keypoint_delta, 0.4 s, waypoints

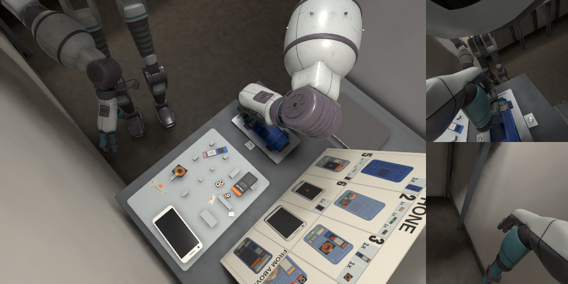R -323 909 403, 1 100 0, -22 0 -98, 119, tips 21 -14 152, 30 130 154, 6 130 155. L 145 619 335, 5 100 8, 73 2 -68, 0, tips 24 -45 133, 27 -72 136, 9 -56 79. Base. Camera 1482, 5 93 38, 100 -5 0

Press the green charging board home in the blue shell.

R500500500t500500500i500500500m500500500 L505475495511499491494500507t500510501i499489500m500502510 B500500500
